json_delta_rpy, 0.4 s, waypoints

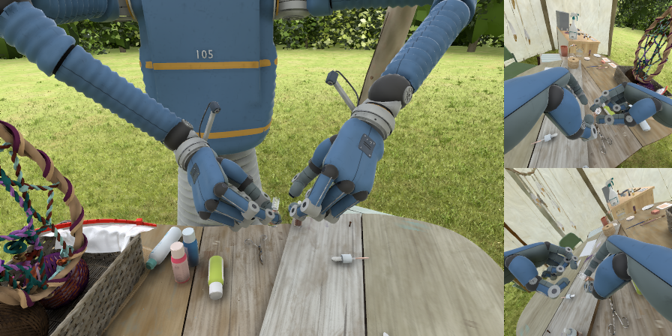R 588 176 127, 15 85 -50, 99 -17 0, 0, tips 19 60 195, 32 97 200, 11 72 102, -18 68 91. L 596 223 153, -12 -61 -78, -99 16 3, 19, tips 30 -44 176, 31 -107 178, 11 -70 119, -19 -64 107. Camera 1086 129 491, -89 2 -46, 3 100 -2

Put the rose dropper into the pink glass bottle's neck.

{"right": {"position": {"x": 0.2, "y": -0.2, "z": -0.6}, "thumb": {"thumb_x": 11.5, "thumb_y": 27.1, "thumb_z": -9.4}, "index": {"index_x": 3.1, "index_y": -31.9, "index_z": -12.7}, "middle": {"middle_x": 0.0, "middle_y": 0.0, "middle_z": -0.1}, "ring": {"ring_x": 0.0, "ring_y": 0.1, "ring_z": 0.0}}, "left": {"position": {"x": 11.4, "y": 68.1, "z": -26.0}, "rotation": {"roll": 26.3, "pitch": -4.2, "yaw": 2.5}, "thumb": {"thumb_x": 0.4, "thumb_y": -0.1, "thumb_z": -0.1}, "index": {"index_x": -0.2, "index_y": 0.3, "index_z": -0.2}, "middle": {"middle_x": 0.0, "middle_y": -0.6, "middle_z": -0.6}, "ring": {"ring_x": -0.1, "ring_y": 0.2, "ring_z": -0.3}}}
